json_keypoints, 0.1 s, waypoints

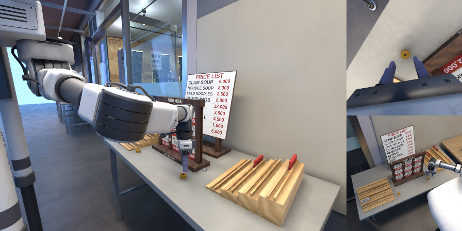R 643 -155 61, 1 0 -100, 56 83 0, 48. Base. Camera 229 -631 391, 59 79 -18, 80 -60 -1
{"arm": {"points": [642.2, -154.6, 181.4, 624.3, -183.0, 61.4, 662.0, -126.8, 61.5]}, "base": [0.0, 0.0, 0.000]}

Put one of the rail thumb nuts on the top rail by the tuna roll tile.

{"arm": {"points": [640.8, -147.8, 155.7, 622.5, -176.3, 35.7, 660.3, -120.0, 35.7]}, "base": [0.1, 0.1, 0.000]}
